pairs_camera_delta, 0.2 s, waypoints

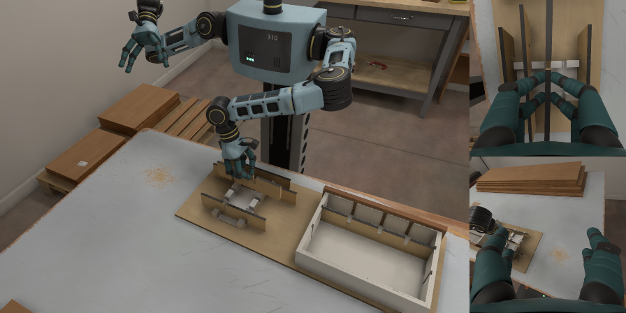R -278 -286 1056, 0 97 -25, -96 7 26, 112, tips 19 -66 131, 19 66 131, -19 66 131, -19 -66 131. L 31 54 1058, 33 82 48, -54 58 -62, 1, tips 19 9 129, 19 -8 130, -19 -8 130, -19 9 130. Base. Camera 871, -5 -75 -66

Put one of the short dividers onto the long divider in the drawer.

R: position x=+1 y=+0 z=-1 rotation rx=+0.0 ry=-0.1 rz=+0.1 | L: position x=+29 y=-9 z=-34 rotation rx=+0.8 ry=+7.4 rz=+5.9 grip=-1 thumb thumb_x=+0 thumb_y=-21 thumb_z=-12 index index_x=+0 index_y=+35 index_z=-26 middle middle_x=+0 middle_y=+35 middle_z=-26 ring ring_x=+0 ring_y=-35 ring_z=-25 | base forward=+0 left=+0 turn_left=+0.0
